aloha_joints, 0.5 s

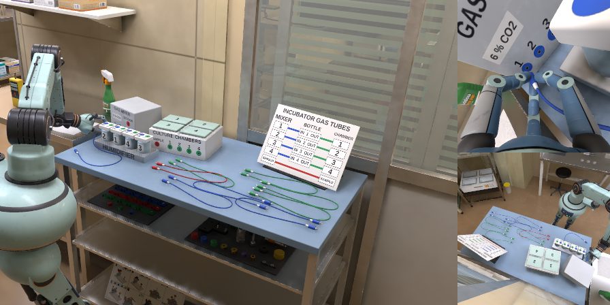R joints -54 60 93 77 -61 139, 515 391 38, 89 -17 -42, -45 -15 -88, 7, tips 0 -13 145, 8 5 145, -10 6 145. Torso joints 314. Base. Camera -603 -1427 897, 67 62 -42, 69 -72 5
[-0.944, 1.039, 1.622, 1.340, -1.057, 2.424, 0.05, 0.000, -0.013, 0.145, 0.008, 0.005, 0.145, -0.010, 0.006, 0.145, 0.314, 0.000, 0.000, 0.000]

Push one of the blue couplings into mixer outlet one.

[-0.926, 1.048, 1.602, 1.323, -1.048, 2.414, 0.06, 0.000, 0.001, 0.137, -0.019, -0.005, 0.125, 0.018, -0.006, 0.126, 0.314, 0.000, 0.000, 0.000]
